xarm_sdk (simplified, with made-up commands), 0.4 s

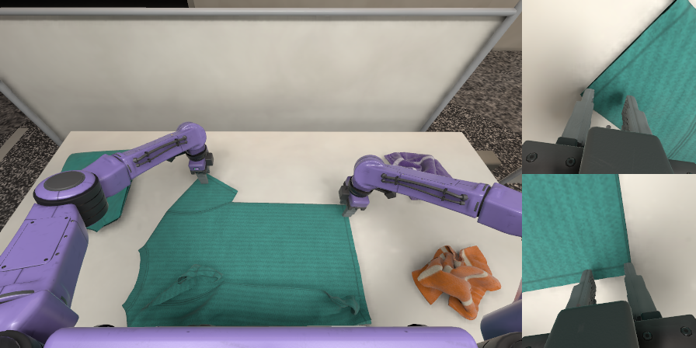R 479 -291 817, 0 0 -100, 100 -5 0, 38. L 614 210 817, 0 0 -100, -100 -2 0, 37. Base. Head 0 54. Camera 123 0 1514, 58 0 -81, 0 -100 0
right.set_servo_cartesian([479.4, -290.8, 817.1, -180.0, 0.1, 87.3])
right.set_gripper_position(339)
left.set_servo_cartesian([613.6, 210.1, 817.2, 180.0, 0.1, -88.9])
left.set_gripper_position(337)
base.move(0.0, 0.0, 0.0)
head.move(-0.1, 54.4)

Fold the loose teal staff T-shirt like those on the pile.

right.set_servo_cartesian([479.5, -288.4, 804.6, -180.0, 0.1, 89.2])
left.set_servo_cartesian([617.2, 207.5, 804.6, 180.0, 0.1, -90.9])
base.move(-0.1, 0.0, 0.0)
head.move(-0.2, 54.4)
